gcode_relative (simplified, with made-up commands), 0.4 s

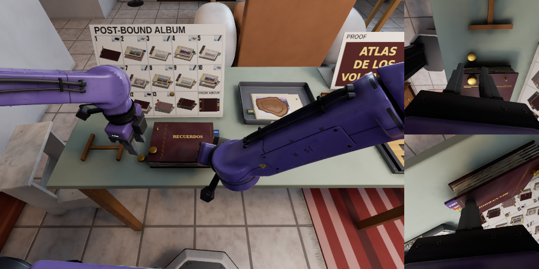R 421 10 63, 59 27 -76, -2 95 32, 0. L 417 211 84, 0 0 -100, 99 -13 0, 33. Base. Head 4 53. Camera 123 5 545, 60 4 -80, 7 -100 0

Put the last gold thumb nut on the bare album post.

T1 G91 G1 X0.0 Y0.0 Z0.0 A0.0 B0.0 C0.0 S0.2
T2 G91 G1 X-0.8 Y3.7 Z-38.0 A0.5 B-0.2 C2.6 S33.2
